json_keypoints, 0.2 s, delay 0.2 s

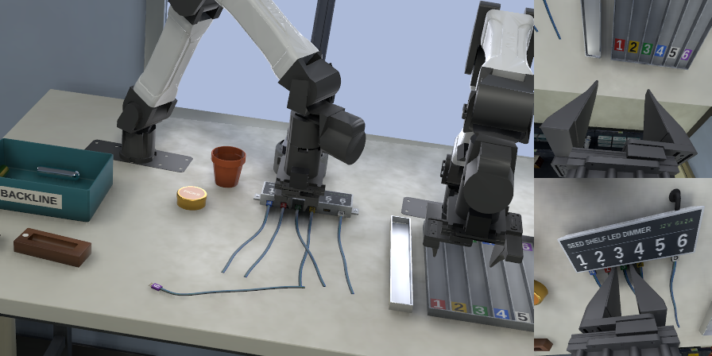R 161 25 20, -6 -1 -100, -8 100 0, 21. L 399 293 120, -2 0 -100, -1 100 1, 75. Camera 1498 188 750, -88 -15 -46, -21 97 10
{"right": {"points": [168.4, 25.8, 139.3, 163.1, 4.6, 19.6, 159.7, 45.2, 19.4]}, "left": {"points": [401.4, 292.3, 239.8, 398.1, 340.4, 120.1, 399.3, 245.4, 119.6]}}

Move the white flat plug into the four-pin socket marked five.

{"right": {"points": [175.2, 49.5, 168.9, 171.9, 33.1, 48.3, 169.0, 73.7, 49.7]}, "left": {"points": [401.4, 292.2, 239.8, 398.1, 340.3, 120.1, 399.3, 245.3, 119.6]}}
